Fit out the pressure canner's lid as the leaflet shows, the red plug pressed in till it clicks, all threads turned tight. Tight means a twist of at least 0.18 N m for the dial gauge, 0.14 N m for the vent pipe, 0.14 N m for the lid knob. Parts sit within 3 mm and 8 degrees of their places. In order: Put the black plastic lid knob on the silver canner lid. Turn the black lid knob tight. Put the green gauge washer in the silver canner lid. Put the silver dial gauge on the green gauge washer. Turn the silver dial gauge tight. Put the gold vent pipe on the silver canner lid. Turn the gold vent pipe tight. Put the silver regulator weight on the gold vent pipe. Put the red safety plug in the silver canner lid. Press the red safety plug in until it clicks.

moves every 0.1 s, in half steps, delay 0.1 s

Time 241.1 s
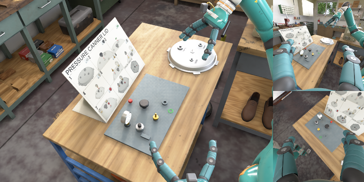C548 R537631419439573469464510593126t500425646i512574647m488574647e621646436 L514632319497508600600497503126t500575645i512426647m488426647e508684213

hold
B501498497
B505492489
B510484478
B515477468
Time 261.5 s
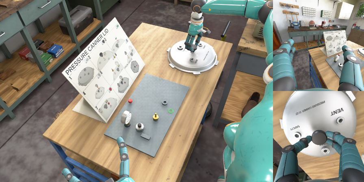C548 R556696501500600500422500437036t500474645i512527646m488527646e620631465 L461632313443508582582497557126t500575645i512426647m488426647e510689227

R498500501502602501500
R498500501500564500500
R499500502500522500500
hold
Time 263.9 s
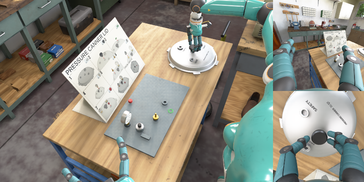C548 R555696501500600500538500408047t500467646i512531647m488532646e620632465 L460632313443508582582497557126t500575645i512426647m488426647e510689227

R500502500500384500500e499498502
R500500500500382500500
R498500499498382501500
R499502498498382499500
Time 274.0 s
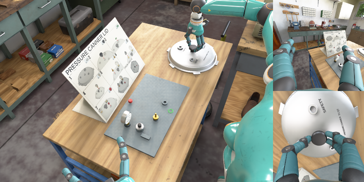C548 R556696501500600500551500414036t500473645i512525646m488527647e620632465 L461632313443508582582497557126t500575645i512426647m488426647e510689227

R496500501502608501500
R496500501502608501500
R496500501501608502500
R496500501501608502500
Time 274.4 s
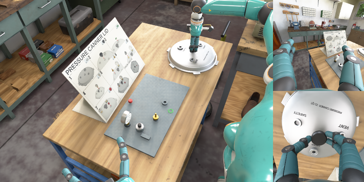C548 R556696501500600500483500402036t500473645i512525646m488527647e621632465 L461632313443508582582497557126t500575645i512426647m488426647e510689227

R497500503502610499500
R497500503502608499500
R497500503502608501500
R497500505502602501500
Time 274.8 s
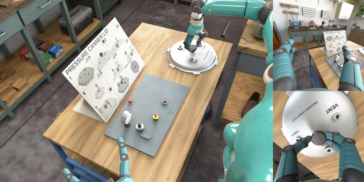C548 R556696501500600500411500455036t500473646i512525646m488527646e621632465 L461632312443508582582497557126t500575645i512426647m488426647e510689227

R497500505502564499500
R497500505500522500500
hold
hold
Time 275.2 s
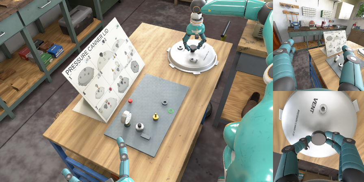C548 R555696500500600500400500502036t500473646i512525646m488526646e620632465 L460632312443508582582497557126t500575645i512426647m488426647e510689227

R500500500500500500500
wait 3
R499500504t500508498i500494499m500493499
R500500506502498501500t500501500i500499500m500499500
R500500506502492501500t500499500i500501500m500501500
R499500504500482500500t500498500i500503500m500503500
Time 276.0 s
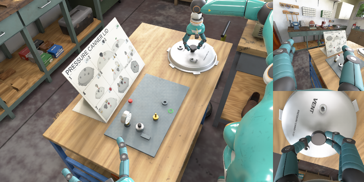C548 R555696500500600500400500502037t500472646i512525646m488526647e621632465 L460632312443508582582497557126t500575645i512426647m488426647e510689227

R499502504500444500500t500497500i500504500m500504500
R499500502500404500500t500496500i500505500m500505500
R500500500500386500500m500503500
R500500500499384498500
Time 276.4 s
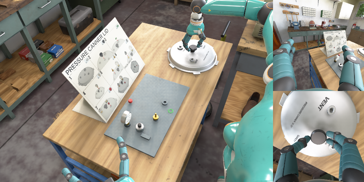C548 R555696501500600500404500472043t500469646i512528647m488529647e621632465 L460632313443508582582497557126t500575645i512426647m488426647e510689227

R501500502499382498500
R498500501498382501500
R498500501498384501500
R500500500500382500500
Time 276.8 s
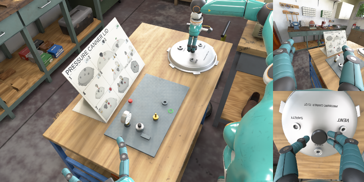C548 R555696501500600500472500404048t500467646i512532647m488531647e620633465 L460632313443508582582497557126t500575645i512426647m488426647e510689227

R500500500500384500500
R498500501499384498500t500500499
R498500499498382499500
R499500498498382501500
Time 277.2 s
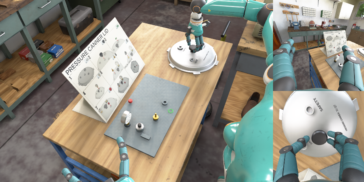C548 R555696501500600500557500418048t500466646i512532647m488531647e620634465 L460632313443508582582497557126t500575645i512426647m488426647e510689227

R500500500500384500500
R500500500500384500500e500494500
R499500498498382501500
R499500498498382501500
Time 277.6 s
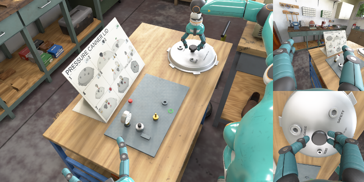C548 R555696501500600500600500492048t500467645i512532647m488531647e620634465 L460632313443508582582497557126t500575645i512426647m488426647e510689227

R502500499500384500500
R502500499499382498500
R500500500499384498500
R500500500498382501500
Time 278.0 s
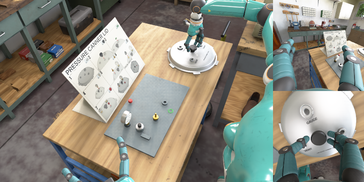C548 R555696501500600500576500565048t500467645i512532647m488531647e620634465 L460632313443508582582497557126t500575645i512426647m488426647e510689227

R502500499498382501500
R502500499500392500500
R500500500500434500500
R500500500500476500500
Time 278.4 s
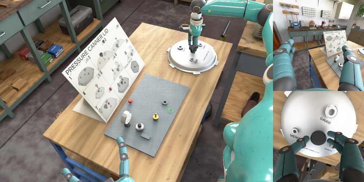C548 R555696501500600500489500599048t500467645i512532647m488531647e621634465 L460632313443508582582497557126t500575645i512426647m488426647e510689227

hold
hold
Rt500504500i500496500m500496500
R502500499500502500500i500495500m500495500
Rt500504500i500495500m500495500
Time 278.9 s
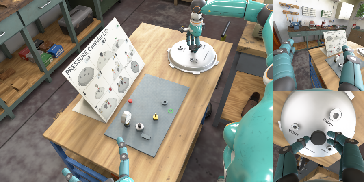C548 R555696501500600500478500598047t500467645i512531647m488531647e621634465 L460632313443508582582497557126t500575645i512426647m488426647e510689227

R500500500500510500500t500504500i500495500m500495500
R498500501500546500500t500504500i500495500m500495500
R498500501500584500500t500499500i500495500m500499500
R498500501500602500500t500507498i500495498m500494498
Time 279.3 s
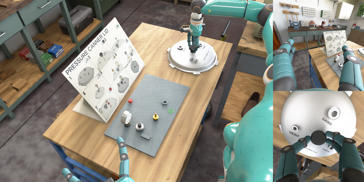C548 R555696501500600500494500600039t500471645i512526647m488526647e621634465 L460632313443508582582497557126t500575645i512426647m488426647e510689227

R498500501500606500500t500516495i500490496m500488496
R498500499502608499500t500523492i500485495m500483494
R498500499502608499500e498490501
R498498501502608501500t500521493i500485496m500482495
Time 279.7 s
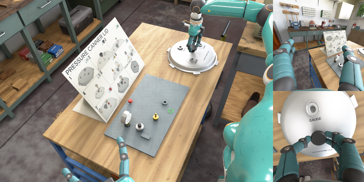C548 R555696501500600500567500574036t500472645i512524646m488526646e620635465 L460632313443508582582497557126t500575645i512426647m488426647e510689227

R498498501501608502500
R498498501501608502500i500484495
R498500501502608499500
R498500501502608499500
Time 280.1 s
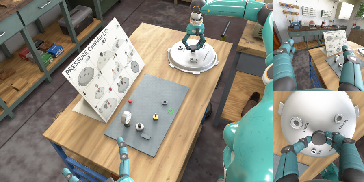C548 R555696501500600500600500501035t500473645i512525646m488526647e620633465 L461632313443508582582497557126t500575645i512426647m488426647e510689227

R498498501501608502500
R498498501501608502500
R498500501502610499500
R498500501502608499500
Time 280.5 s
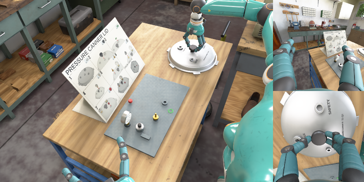C548 R555696501500600500569500428035t500473644i512525646m488526647e620633465 L461632313443508582582497557126t500575645i512426647m488426647e510689227

R498498501502604501500
R496498501502578501500
R496500501501550502500
R497498503501540502500
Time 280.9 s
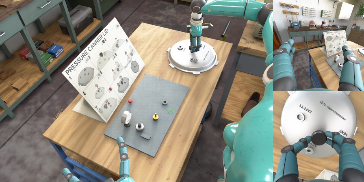C548 R556697501500600500504500400035t500473645i512525646m488526647e620633465 L461632313443508582582497557126t500575645i512426647m488426647e510690227

R497498503502538499500
R497498503502536499500
R497498503502536501500
R497498503502536501500
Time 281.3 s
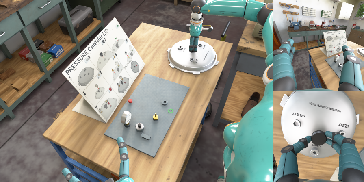C548 R556697501500600499475499403035t500473645i512525646m488526647e620633465 L461632313443508582582497557126t500575645i512426647m488426647e510690227

R497498503502536499500
R497498503502538499500
R497498503502536499500
R497498503502526501500
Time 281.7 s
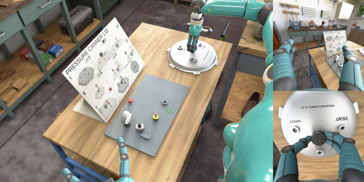C548 R556697501500600500449500414035t500473645i512525646m488526647e621633465 L461632313443508582582497557126t500575645i512426647m488426647e510689227

R497498503502518501500
R497498505502514499500
R500500500500494500500
hold
